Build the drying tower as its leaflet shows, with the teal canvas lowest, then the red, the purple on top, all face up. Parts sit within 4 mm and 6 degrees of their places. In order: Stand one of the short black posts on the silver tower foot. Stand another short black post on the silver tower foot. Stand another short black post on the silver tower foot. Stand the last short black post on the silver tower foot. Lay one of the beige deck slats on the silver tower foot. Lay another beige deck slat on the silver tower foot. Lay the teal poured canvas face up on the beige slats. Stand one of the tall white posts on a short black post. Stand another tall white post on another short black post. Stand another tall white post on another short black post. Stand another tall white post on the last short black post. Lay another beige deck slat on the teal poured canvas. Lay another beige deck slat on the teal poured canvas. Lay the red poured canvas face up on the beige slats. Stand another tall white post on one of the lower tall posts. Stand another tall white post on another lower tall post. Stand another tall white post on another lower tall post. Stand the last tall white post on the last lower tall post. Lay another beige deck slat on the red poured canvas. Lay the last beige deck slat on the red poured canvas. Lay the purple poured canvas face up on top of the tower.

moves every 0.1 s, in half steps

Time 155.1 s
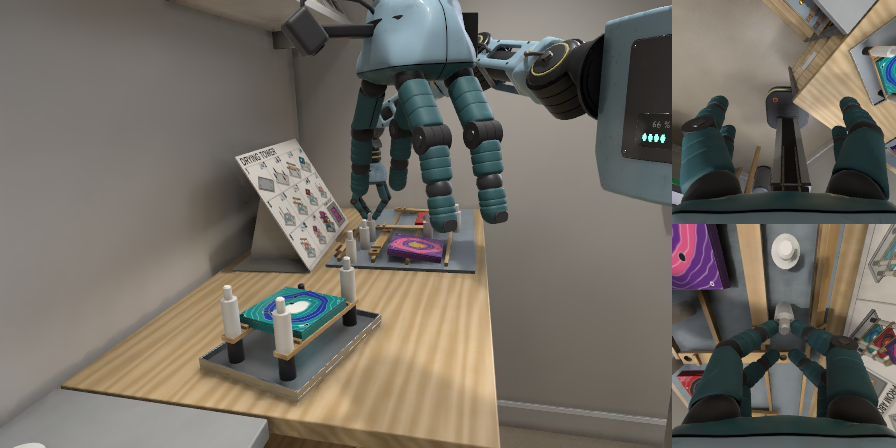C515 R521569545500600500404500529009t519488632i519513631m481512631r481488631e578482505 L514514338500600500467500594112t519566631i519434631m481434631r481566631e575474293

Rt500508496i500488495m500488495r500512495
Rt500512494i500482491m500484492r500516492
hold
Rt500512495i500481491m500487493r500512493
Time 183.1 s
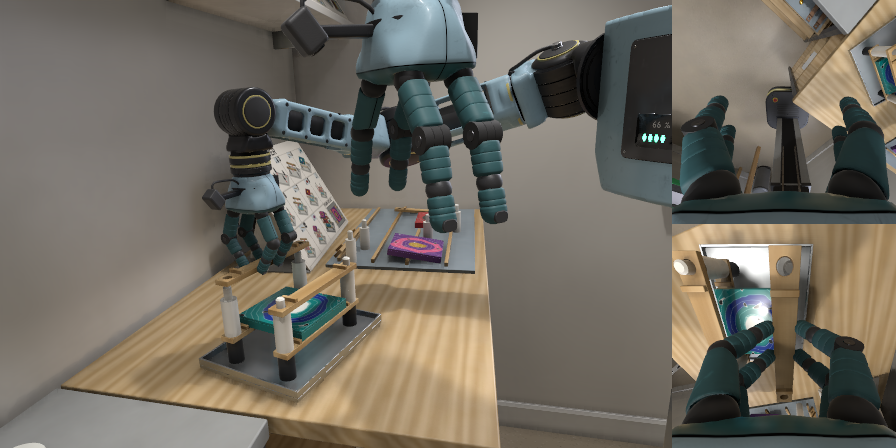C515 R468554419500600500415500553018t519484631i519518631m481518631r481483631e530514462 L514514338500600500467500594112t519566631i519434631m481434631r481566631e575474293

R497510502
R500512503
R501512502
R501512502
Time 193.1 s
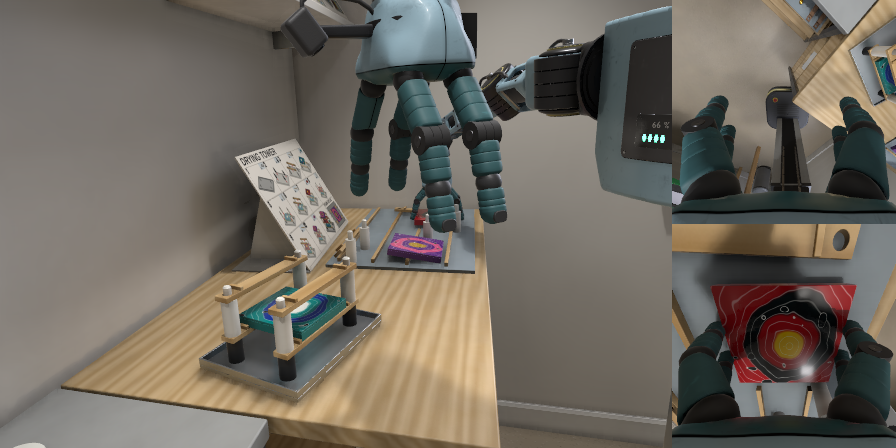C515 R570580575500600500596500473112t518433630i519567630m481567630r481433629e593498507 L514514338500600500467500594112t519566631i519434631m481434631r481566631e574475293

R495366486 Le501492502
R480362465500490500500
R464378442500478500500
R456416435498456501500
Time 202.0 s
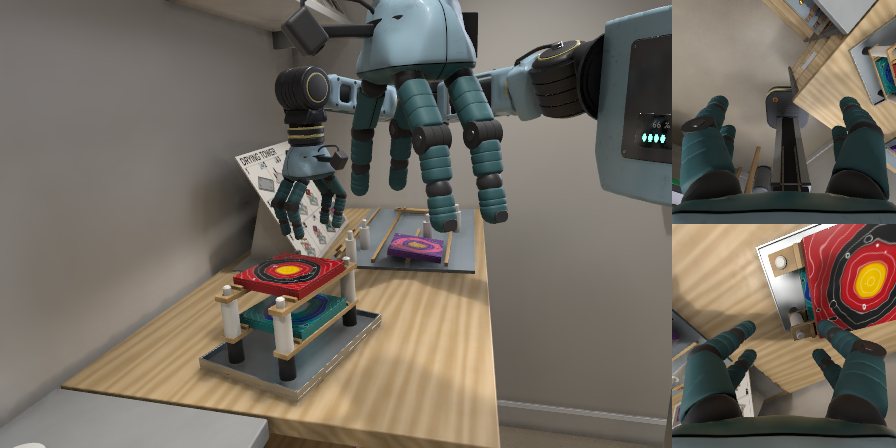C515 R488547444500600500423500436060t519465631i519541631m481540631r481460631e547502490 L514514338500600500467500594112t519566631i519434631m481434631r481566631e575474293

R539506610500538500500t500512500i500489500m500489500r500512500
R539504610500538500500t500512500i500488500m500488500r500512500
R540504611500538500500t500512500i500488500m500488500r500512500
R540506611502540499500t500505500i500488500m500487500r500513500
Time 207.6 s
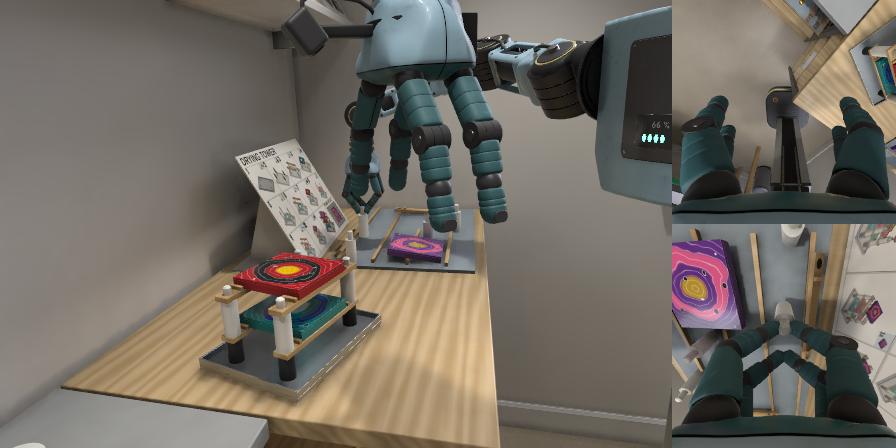C515 R515559528500600500404500529006t519490630i519512630m481505629r481494629e586482506 L514514338500600500467500594112t519566631i519434631m481434631r481566631e575474293

R469410373e504494499
R460438344
R456454328
R454464322
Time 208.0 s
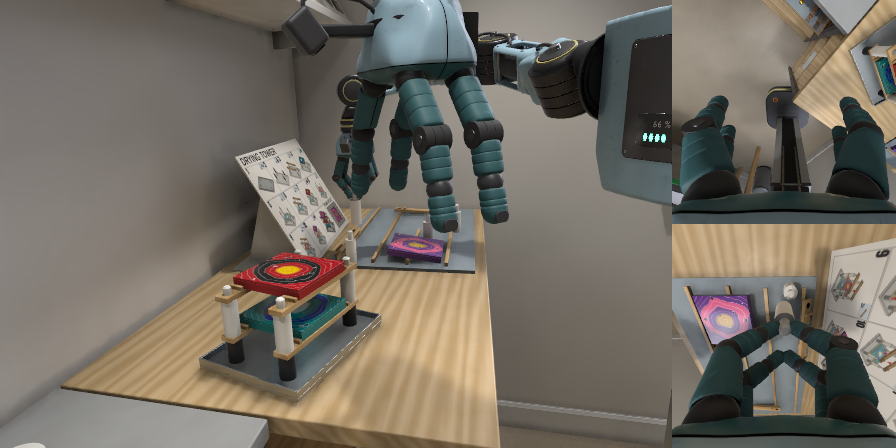C515 R509547508500600501404500529006t519490630i519512630m481505629r481494629e586481506 L514514338500600500467500594112t519566631i519434631m481434631r481566631e575474293

R455468319
R456470318
R455470316
R456470318
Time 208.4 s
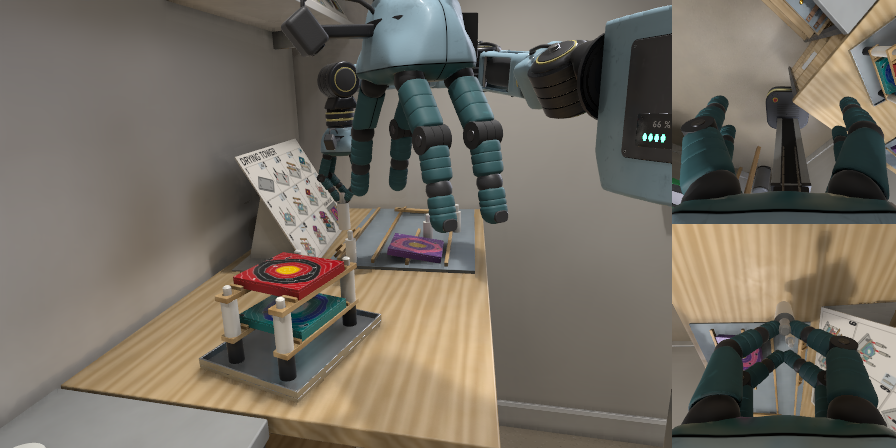C515 R502542480500600501404500529006t519490630i519512630m481505629r481494629e575486504 L514514338500600500467500594112t519566631i519434631m481434631r481566631e575474293

R455470319
R455468319
R455466319
R455464319e367562403
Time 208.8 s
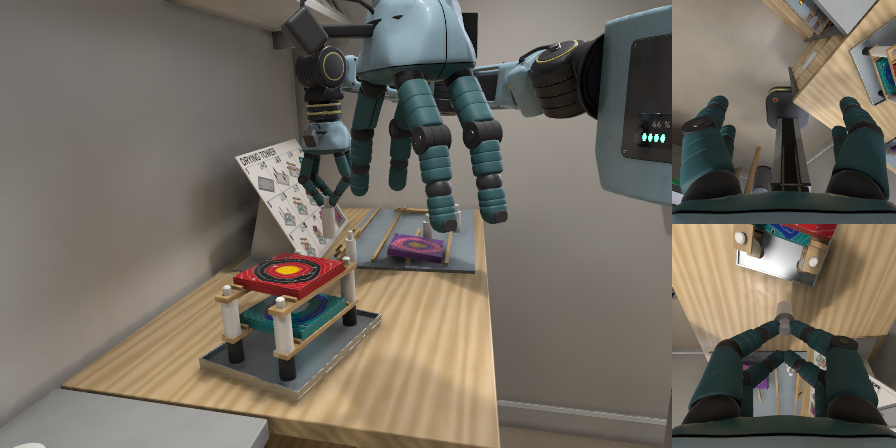C515 R495538453501600501404500529006t519490630i519512630m481505629r481494629e556497497 L514514338500600500467500594112t519566631i519434631m481434631r481566631e575474293

R456466318e373544387
R456468318498500501500e383514377
R458472319e395484373
R458486324e410472370
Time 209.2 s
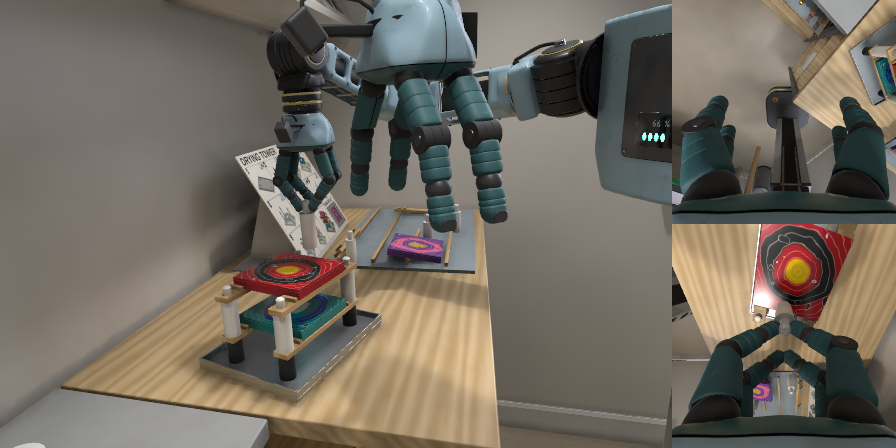C515 R487533426501600500404501529006t519490630i519512630m481505629r481494629e537502479 L514514338500600500467500594112t519566631i519434631m481434631r481566631e575474293

R460500332e426474371
R466512359e446482389
R474520391e464492411
R484516433e481498445
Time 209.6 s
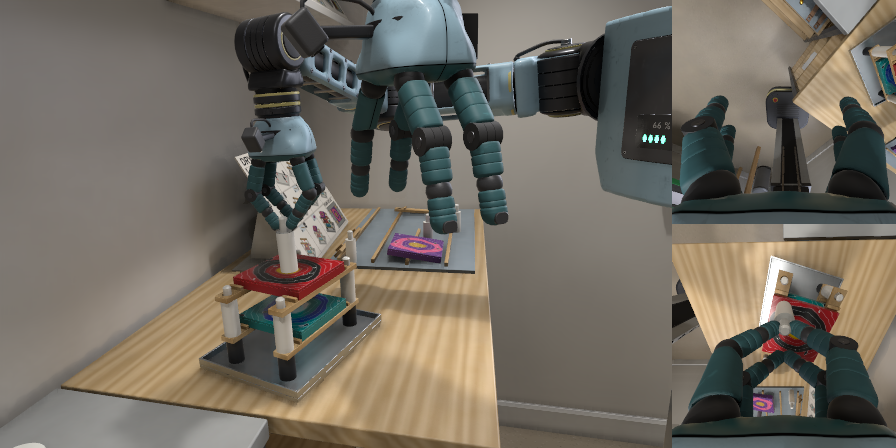C515 R482534403501600501404501529006t519490630i519512630m481505629r481494629e527499461 L514514337500600500467500594112t519566631i519434631m481434631r481566631e575475293

Re491502470
R499504488
hold
hold
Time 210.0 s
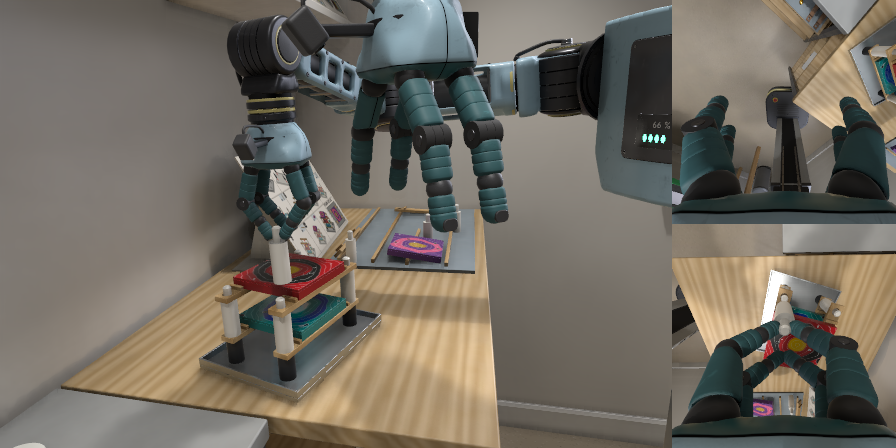C515 R480535399501600500404500529006t519490630i519512630m481505629r481494629e526499458 L514514338500600500467500594112t519566631i519434631m481434631r481566631e575474293

hold
hold
R502502496
R500504493
R499506488
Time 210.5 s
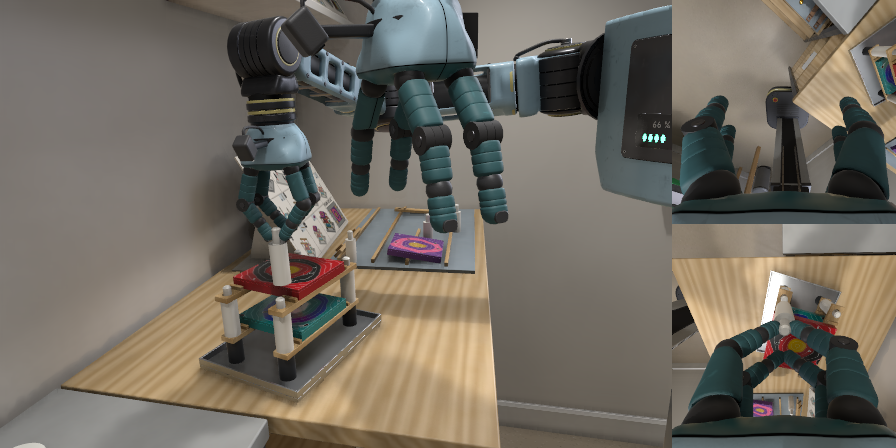C515 R480536398500600500404500529006t519490630i519512630m481505629r481494629e526499458 L514514338500600500467500594112t519566631i519434631m481434631r481566631e575474293

R499506488
R499508488
R499510491
R500512493
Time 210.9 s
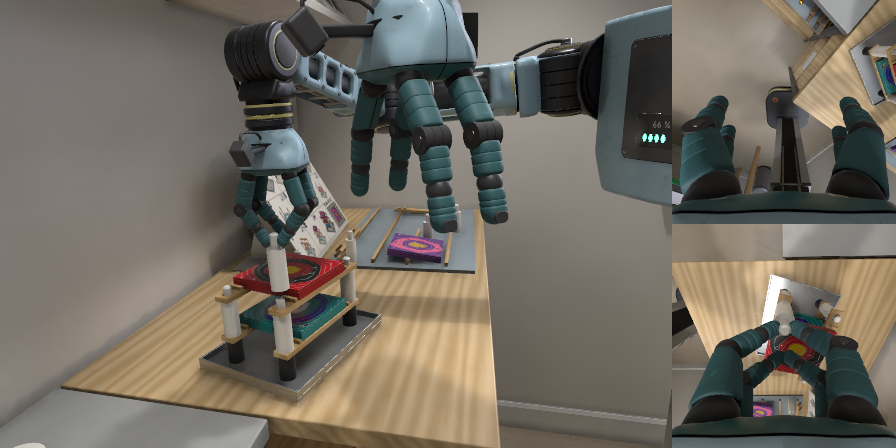C515 R480537397501600500404501529006t519490630i519512630m481505629r481494629e525499456 L514514338500600500467500594112t519566631i519434631m481434631r481566631e575474293

R502512496
R503512498
R502512499
R502514499
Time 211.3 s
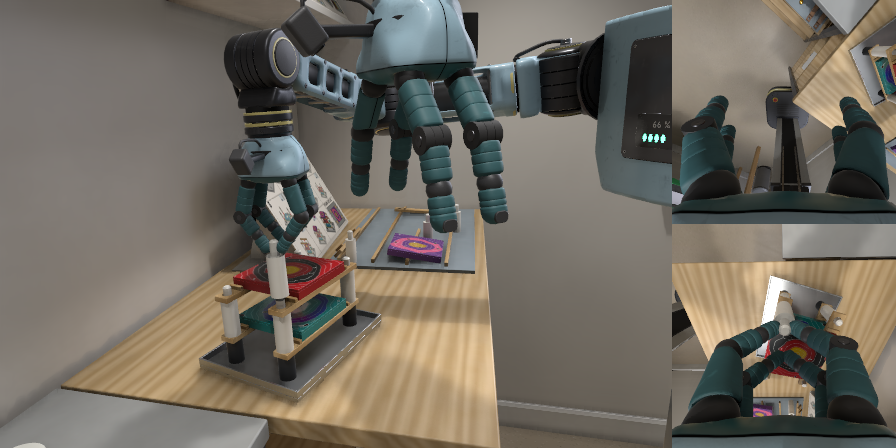C515 R480539396500600500404500529006t519490630i519512630m481505629r481494629e525500456 L514514338500600500467500594112t519566631i519434631m481434631r481566631e575474293

R502514499
R504514499
R504514499
R503514500
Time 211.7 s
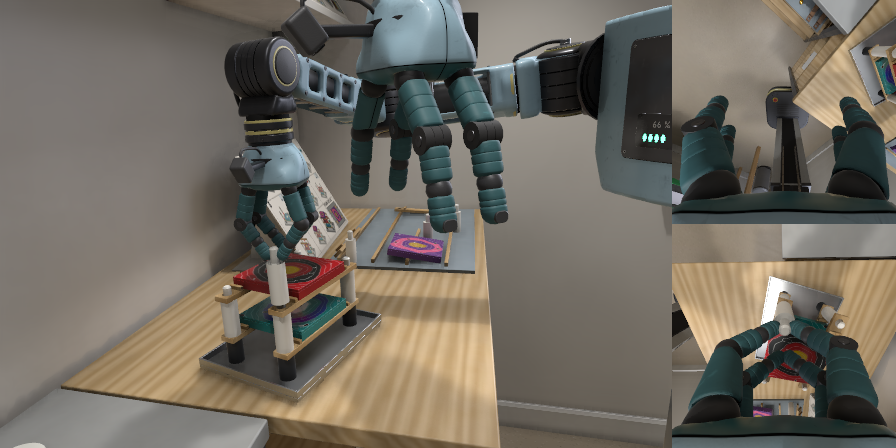C515 R479542396500600500404500529006t519490630i519512630m481505629r481494629e526501456 L514514338500600500467500594112t519566631i519434631m481434631r481566631e575474293

R503514500501500502500
hold
hold
hold
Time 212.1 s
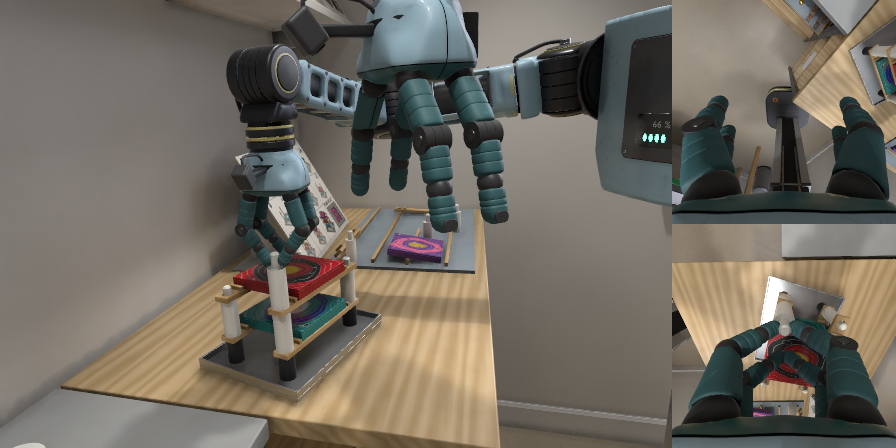C515 R479543396500600500404500529006t519490630i519512630m481505629r481494629e526502456 L514514338500600500467500594112t519566631i519434631m481434631r481566631e575474293

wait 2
Rt500505498i500491496m500494497r500506497
Rt500500501i500501500m500499500r500499500
Rt500498500i500502500m500502500r500498500
Rt500496500i500504500m500504500r500496500
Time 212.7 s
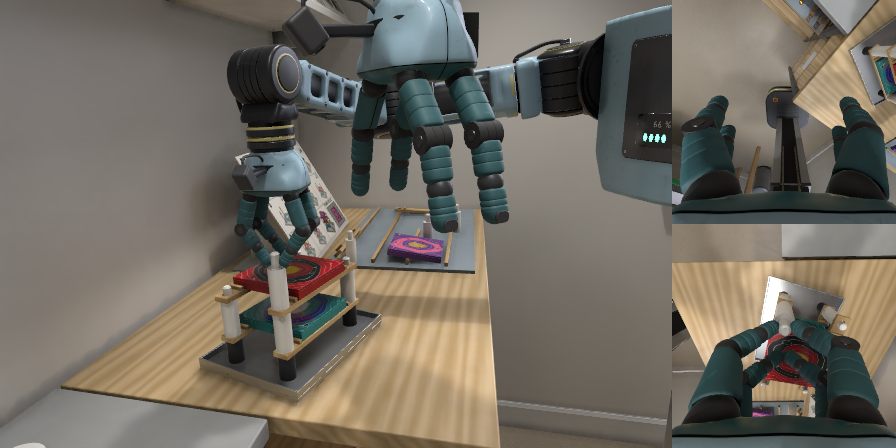C515 R480543396500600500404500529010t519488631i519514630m481507629r481492629e526502456 L514514338500600500467500594112t519566631i519434631m481434631r481566631e575474293

Rt500492499i500508500m500510500r500491500
Rt500491500i500508500m500511501r500490501
Rt500494501i500504501m500510502r500491502
Rt500498501
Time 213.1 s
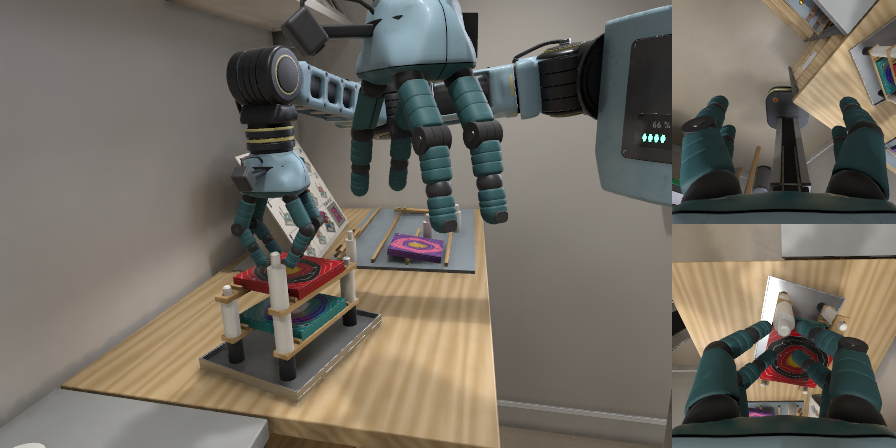C515 R479544396500600500404500529026t519479631i519521631m481517630r481482630e526502456 L514514338500600500467500594112t519566631i519434631m481434631r481566631e575474293

R503486500m500504501r500497501
R502464499r500498501
R506444513
R512434538
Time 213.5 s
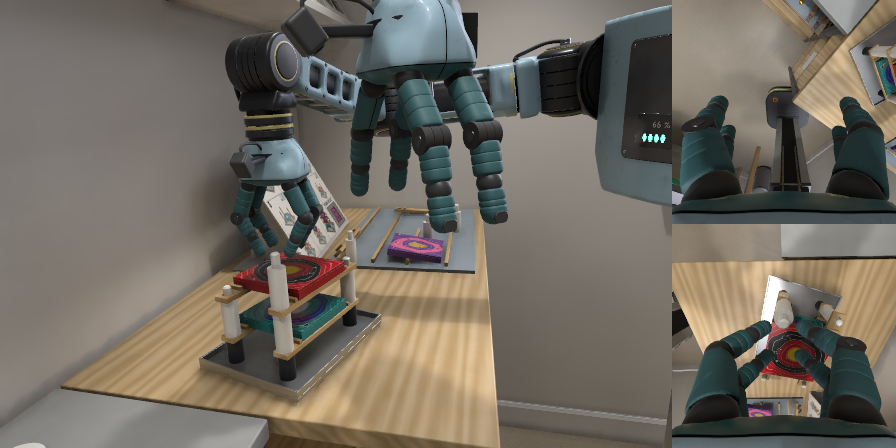C515 R480539397500600500404500529025t519480631i519521631m481520631r481480631e525501456 L514514338500600500467500594112t519566631i519434631m481434631r481566631e575474293

R521446568t500503499i500496499m500497499r500503499
R527470596t500507498i500489497m500491498r500510497
R532496622t500503499i500496499m500497499r500504499
R536516644t500506498i500491497m500492498r500509497
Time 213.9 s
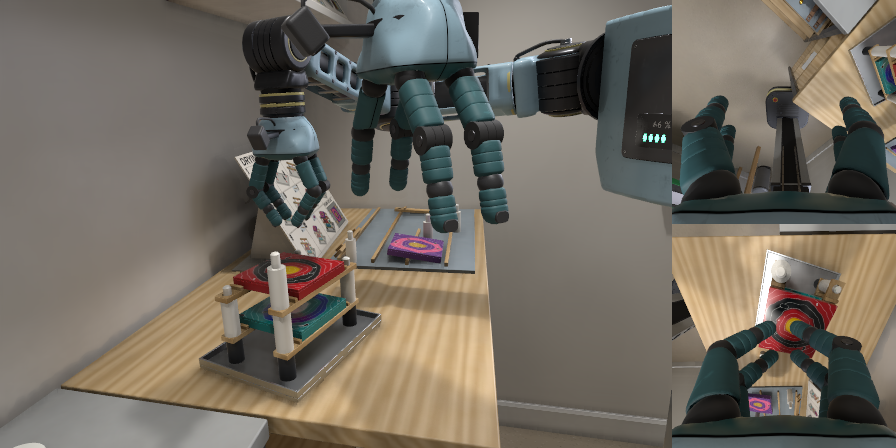C515 R482534408499600500404499529013t519484630i519514630m481515630r481486630e529499466 L514514338500600500467500594112t519566631i519434631m481434631r481566631e575474293

R541526658t500497501i500504501m500503501r500496501
R543530668r500496502
R546532671i500506502m500505502
R548534675r500497501
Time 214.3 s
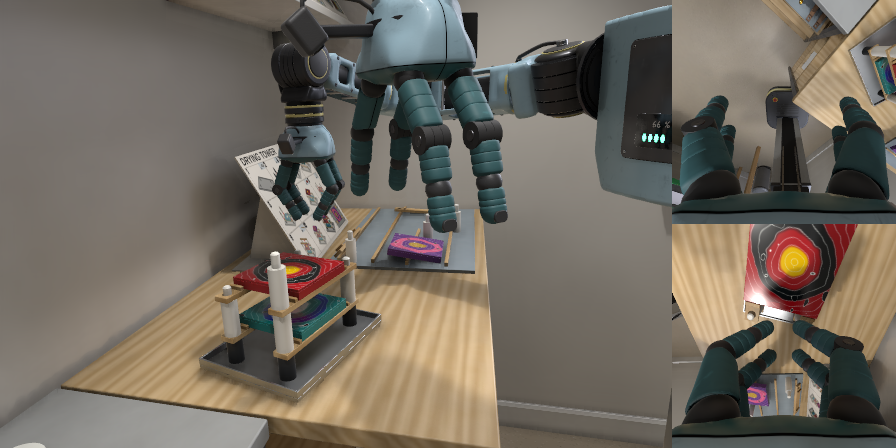C515 R489539436499600500404499529019t519482631i519517631m481517631r481483631e542500486 L514514338500600500467500594112t519566631i519434631m481434631r481566631e575474293

R548536675
R547536673
R546536671
R546538671
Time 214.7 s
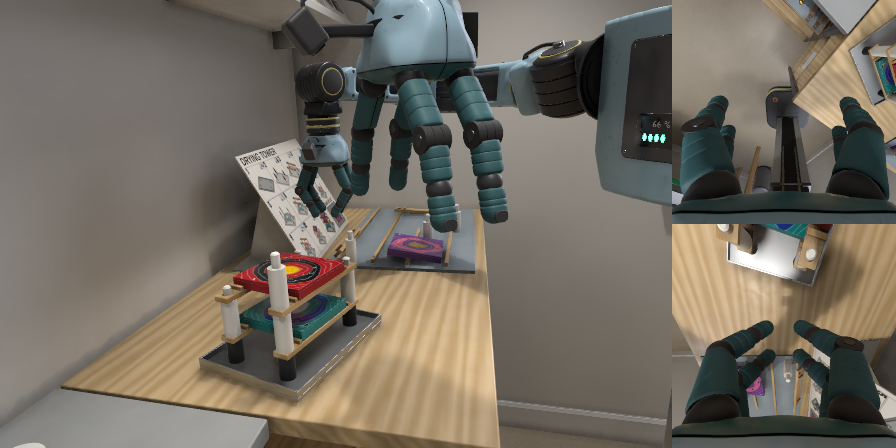C515 R495545462499600500404500529020t519482631i519518631m481518631r481482631e560495499 L514514338500600500467500594112t519566631i519434631m481434631r481566631e575474293

R546540671e599464540
R546542671e592472530
R546542668e578478520
R544546662
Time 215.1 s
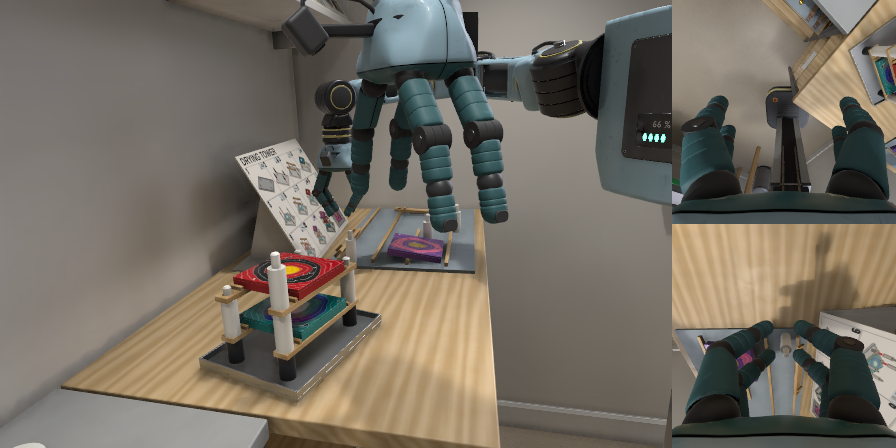C515 R501552488500600500404500529020t519482631i519518631m481518631r481482631e575490505 L514514338500600500467500594112t519566631i519434631m481434631r481566631e575474293

R540544643
R532538617
R523526581
R515514548
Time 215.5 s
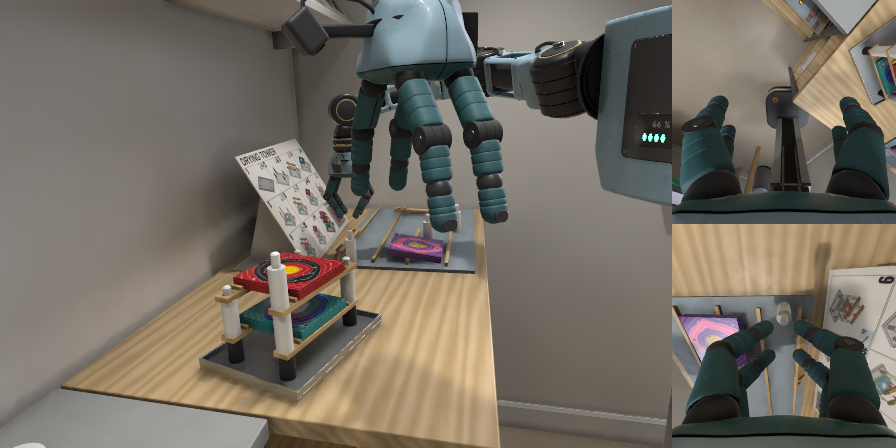C515 R506557506500600500404500529020t519482631i519518631m481518631r481482631e581488506 L514514338500600500467500594112t519566631i519434631m481434631r481566631e575474293

hold
hold
hold
hold
hold
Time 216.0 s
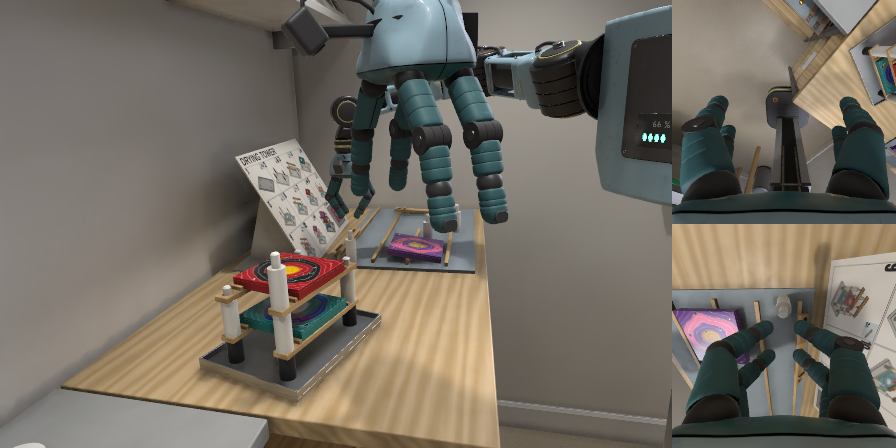C515 R506558508500600500404500529020t519482631i519518631m481518631r481482631e582487506 L514514338500600500467500594112t519566631i519434631m481434631r481566631e575474293

R503514498
R503532498
R503548498
R502554499
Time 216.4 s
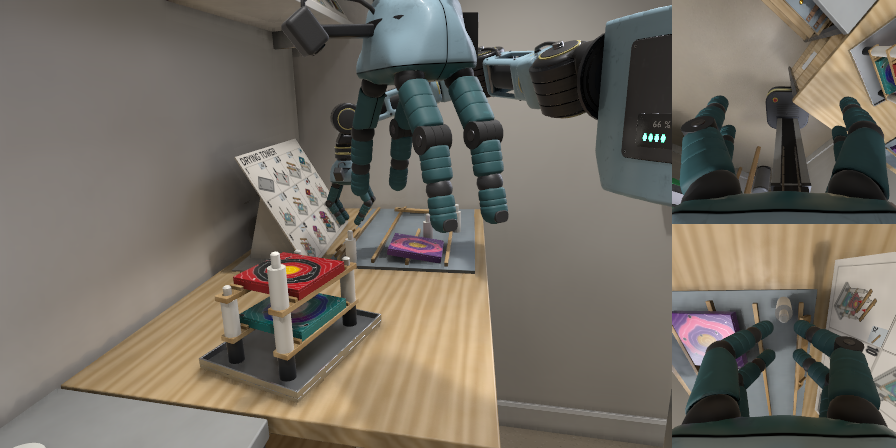C515 R506562508500600500404500529020t519482631i519518631m481518631r481482631e581488506 L514514338500600500467500594112t519566631i519434631m481434631r481566631e575474293

R502548499
R502538499
R503524498
hold
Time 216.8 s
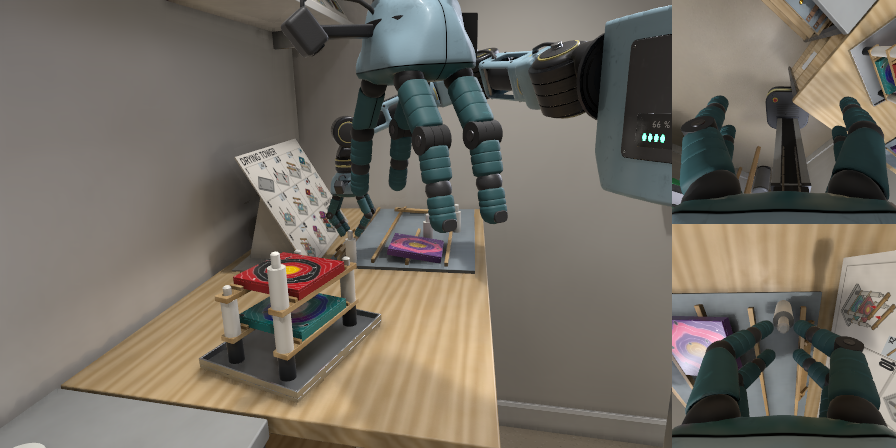C515 R506569508500600500404500529020t519482631i519518631m481518631r481482631e579489506 L514514338500600500467500594112t519566631i519434631m481434631r481566631e575474293

hold
Rt500505500i500495500m500495500r500505500
hold
Rt500505500i500495500m500495500
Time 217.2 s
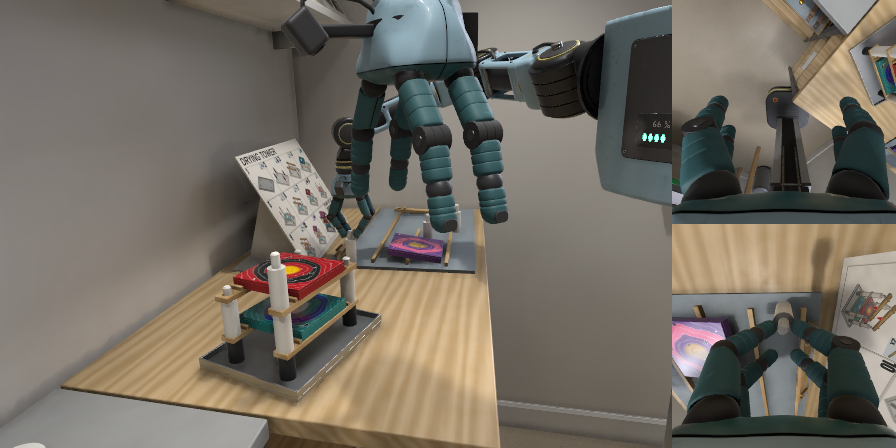C515 R506569508500600500404500529012t519486631i519514631m481514631r481486631e579489506 L514514338500600500467500594112t519566631i519434631m481434631r481566631e575474293

Rt500505500i500495500m500495500r500505500
Rt500502499i500496499m500496499r500504499
Rt500507497i500489496m500490496r500510496
Rt500511495i500483492m500484492r500516492
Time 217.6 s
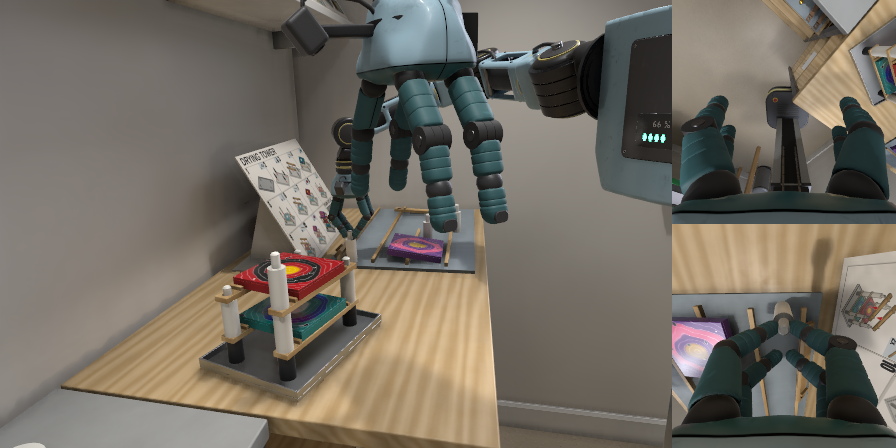C515 R506569508500600500404500529007t519488630i519512631m481507629r481492629e579489506 L514514338500600500467500594112t519566631i519434631m481434631r481566631e575474293

Rt500512495i500482491m500484492r500515492
Rt500512495i500481491r500513494
hold
hold
R501474494
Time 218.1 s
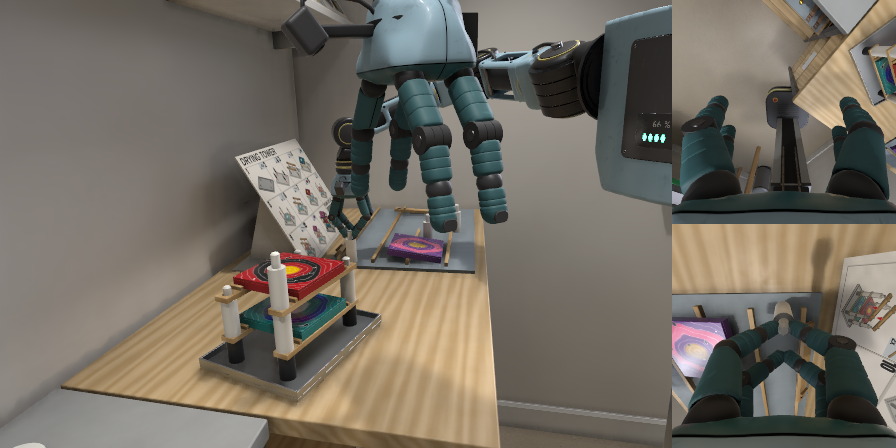C515 R506569508500600500404500529006t518489630i519511631m481506628r481494628e579489506 L514514338500600500467500594112t519566631i519434631m481434631r481566631e575474293

R497450485
R483422458
R468408427
R452408394
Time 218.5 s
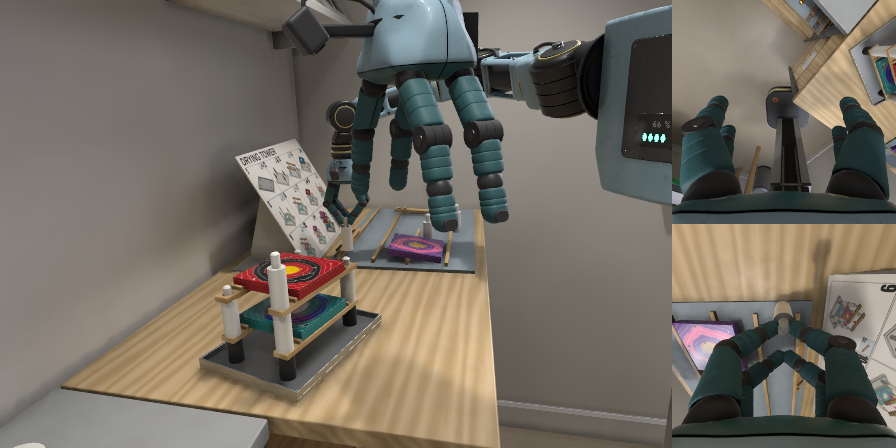C515 R504560503499600500404499529006t518489630i519511631m481506628r481494628e579488506 L514514338500600500467500594112t519566631i519434631m481434631r481566631e575474293

R440416371
R433424357
R430428349
R429432344
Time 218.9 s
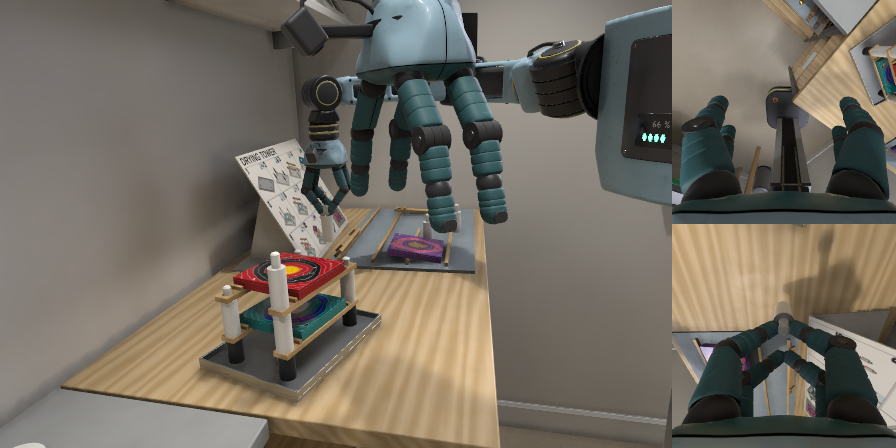C515 R493547480500600501404500529006t518489630i519511631m481506628r481495629e568492503 L514514338500600500467500594112t519566631i519434631m481434631r481566631e575474293

R430434343
R430438343
R429440342e377522413
R428446340e378510398
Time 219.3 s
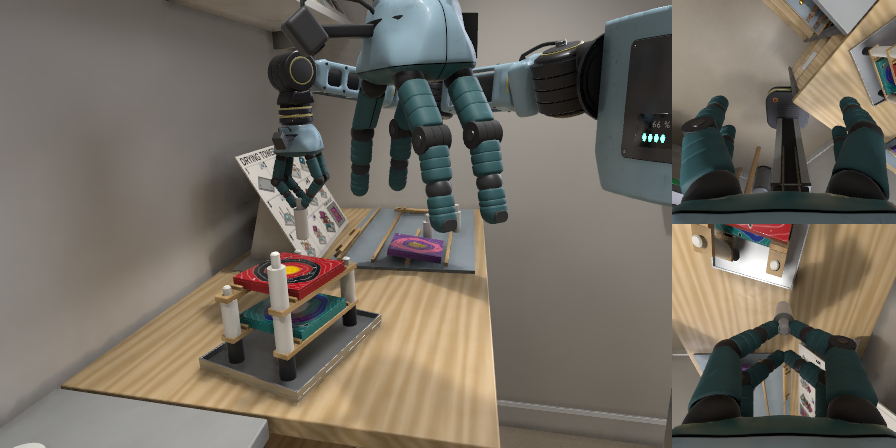C515 R482538457500600500404500529006t518489630i519511631m481506628r481494629e551497493 L514514338500600500467500594112t519566631i519434631m481434631r481566631e575474293

R428448340
R427456338
R427466338
R429486342
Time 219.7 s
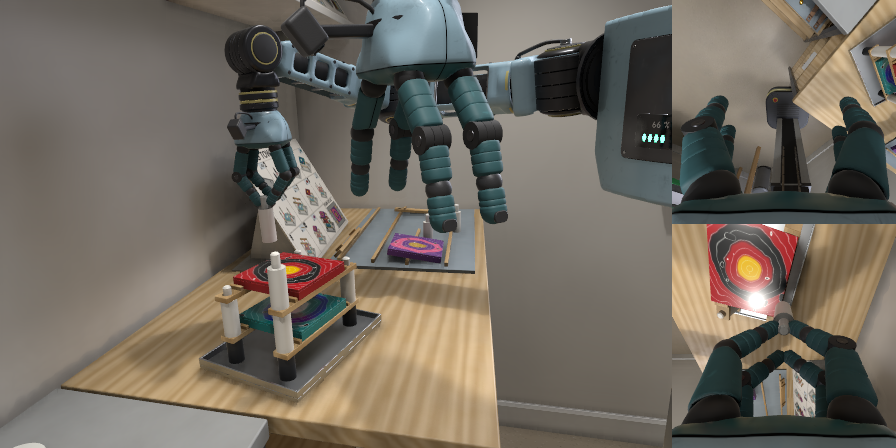C515 R471532436501600500404501529006t518489630i519511631m481506628r481495629e534497475 L514514338500600500467500594112t519566631i519434631m481434631r481566631e575474293

R432506349
R445520375
R459526404
R477522440
